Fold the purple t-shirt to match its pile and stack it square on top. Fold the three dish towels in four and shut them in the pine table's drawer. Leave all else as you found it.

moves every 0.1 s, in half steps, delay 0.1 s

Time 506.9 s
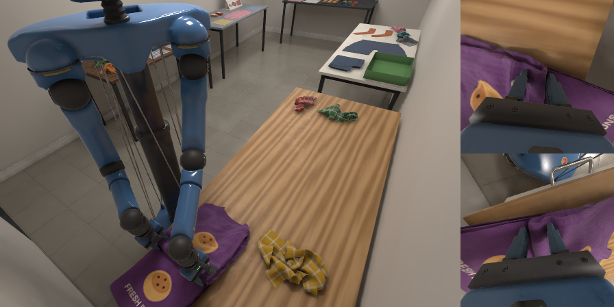C543 R419733369519597512559479578040e365682429 L468734333523597497442511419040e459658413

R486450478494490504515 L488456501499500502505
R481452465487482505500 L483452508498500505500
R477458453482476505523 L482456516497500507500
R476472445481474507500 L478468519496500509500
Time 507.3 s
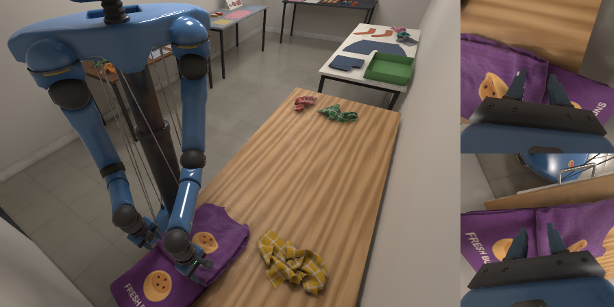C543 R415724363515599507552486584040e367682427 L465725334521598495442508419045e459661416

R477486444483474508529 L476482520496500509500
R477496444485472509500 L475494522496500509500
R476500441487472509517 L475500522497502507503
R478500442488472508500 L472500523497502507500
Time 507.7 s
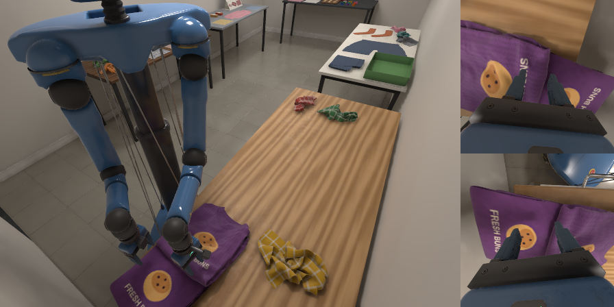C543 R410721350509600498533499594075e369682422 L460721339514599491441501419045e459666423

R479500440488472508506 L470500524497500507500
R480500438489470510500 L467500525497500507500
R480502436490470508506 L466500526497500507500
R481502435488472508500 L465500528497500507500
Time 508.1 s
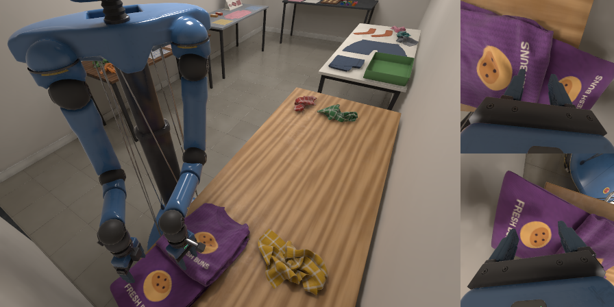C543 R406721336504599491510509599087e372680414 L453721345508599489441496419048e458670429

R481502435488474508503 L465500528497500507500
R484502447490478507500 L470500524498500505500
R490502463493486506500 L479500517498500504500
R496500480497494503500 L490500508
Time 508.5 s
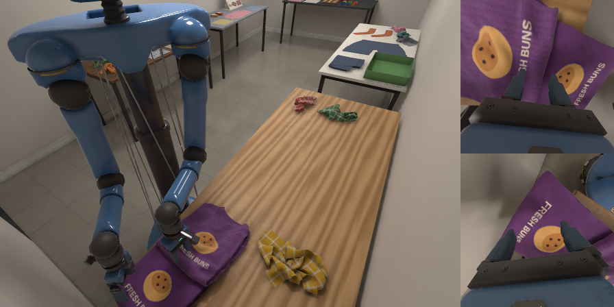C543 R402722323501599484491516598090e373679407 L446721350504599486441491419048e457673436

L497500503
hold
hold
hold
R497500488498492504500 L500500500500502500503
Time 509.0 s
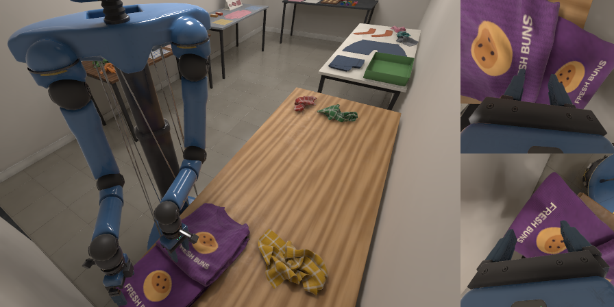C543 R402722322501599483490517598090e374678406 L445721351503599486441491419048e456674437

R492500474497484507500 L498502499503502499500
R490502463494476513500 L499504497505500498500
R487504455493472515500 L499508497505500498500
R486508454493470515500 L496510498506502496500
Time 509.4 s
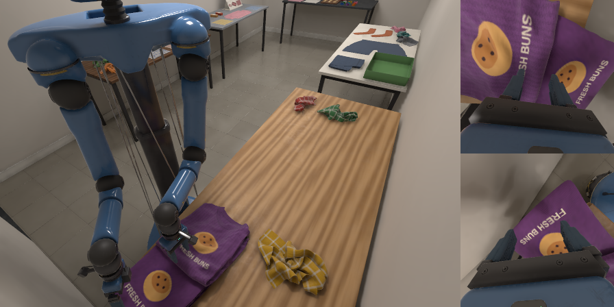C543 R399723314496598479472519594090e375676401 L445722350504599489441494420051e456673435

R487508457493470516503 L496510498506502496503
R489510460493470516500 L498512499505500498500
R490512465493468516500 L498514499505500498500
R489514466494470517500 L498516499506502496500
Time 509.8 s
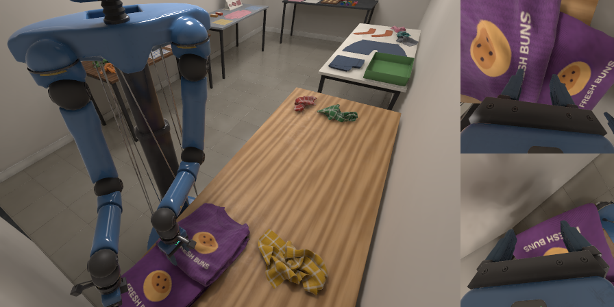C543 R397725306490596473451518585091e376675397 L444725350506600493440498420054e455671433

R490520469495470515500 L496518498508502497500
R492530474497470516500 L496520498510502498500
R493536477497472516500 L496524498508502497500
R496540485497480512500 L498524499505502498500
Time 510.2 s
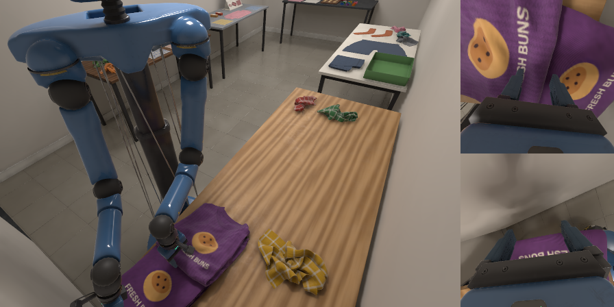C543 R395731299485593468430513570093e377673394 L443729350509600499439505421054e454669429

R497542497499490506500 L500526500
R499544502 L500526500
R502544501 L499526502500500500500
R502538501 L499522502
